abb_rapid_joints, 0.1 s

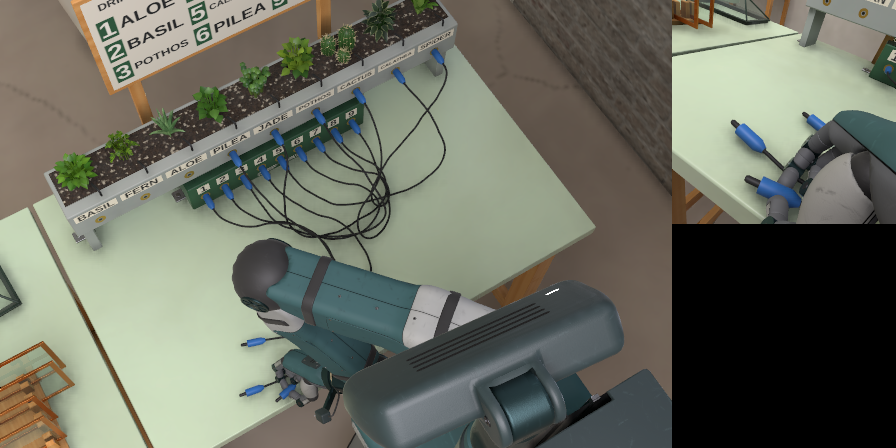R joints -39 86 128 -78 37, 293 234 -3, -6 42 -90, 98 18 2, 2, tips 18 33 106, 19 55 108, 6 43 71. Torso joints 781. Base. Camera -135 363 1684, 36 -20 -91, -50 -87 -1
MoveAbsJ [-39.4,85.6,127.8,-78.2,37.2], vmax, fine, tool0;
g_MoveTo 1.6;
Set_thumb [18.4,32.6,106.3];
Set_index [18.9,55.0,107.7];
Set_middle [6.1,43.4,71.1];
Set_torso [781.3];
Set_base [0.0,0.0,0.0];

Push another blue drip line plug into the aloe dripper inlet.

MoveAbsJ [-38.9,80.2,132.4,-76.4,41.1], vmax, fine, tool0;
g_MoveTo 0.0;
Set_thumb [19.3,49.0,96.8];
Set_index [22.1,38.4,97.1];
Set_middle [6.1,43.4,68.9];
Set_base [0.2,0.0,0.0];
